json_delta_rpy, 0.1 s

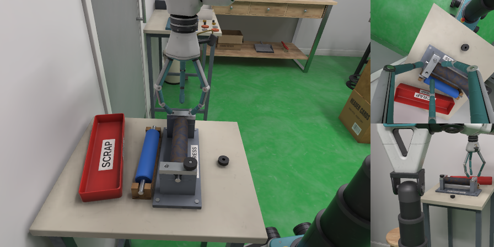R 490 -234 120, 0 0 -100, 15 99 0, 57, tips 0 -35 200, 31 18 199, -30 18 199. Camera 569 295 468, -14 -79 -60, -99 14 3

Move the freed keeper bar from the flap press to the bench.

{"arm": {"position": {"x": -0.1, "y": -2.2, "z": -3.6}}}
